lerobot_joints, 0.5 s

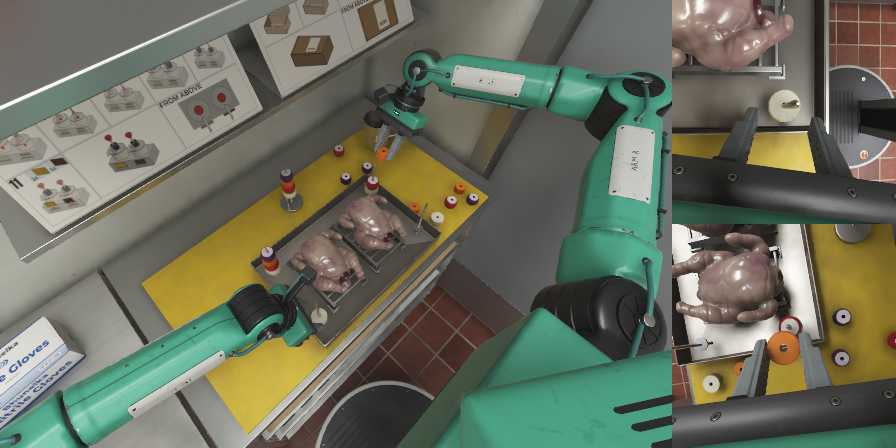R joints 109 71 -115 93 -60 75 -74, 568 -432 205, 1 42 -91, 100 -2 0, 29. L joints 89 27 -106 121 -97 51 -6, 410 -36 116, -7 -42 -90, -98 17 0, 49. Torso joints 743. Base. Camera 212 73 856, 38 -36 -86, -69 -72 0
{"right_j1.pos": 108.7, "right_j2.pos": 71.3, "right_j3.pos": -115.0, "right_j4.pos": 92.7, "right_j5.pos": -60.2, "right_j6.pos": 74.5, "right_j7.pos": -74.1, "right_grip.pos": 27, "left_j1.pos": 89.5, "left_j2.pos": 26.8, "left_j3.pos": -105.9, "left_j4.pos": 121.2, "left_j5.pos": -96.9, "left_j6.pos": 50.9, "left_j7.pos": -5.5, "left_grip.pos": 45, "t1.pos": 743.2, "forward.pos": 0.0, "left.pos": 0.0, "turn_left.pos": 0.0}

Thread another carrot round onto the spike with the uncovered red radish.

{"right_j1.pos": 105.0, "right_j2.pos": 69.3, "right_j3.pos": -114.9, "right_j4.pos": 93.2, "right_j5.pos": -60.9, "right_j6.pos": 70.0, "right_j7.pos": -73.3, "right_grip.pos": 24, "left_j1.pos": 89.5, "left_j2.pos": 26.8, "left_j3.pos": -105.9, "left_j4.pos": 121.2, "left_j5.pos": -96.9, "left_j6.pos": 50.9, "left_j7.pos": -5.5, "left_grip.pos": 45, "t1.pos": 743.2, "forward.pos": 0.0, "left.pos": 0.0, "turn_left.pos": 0.0}
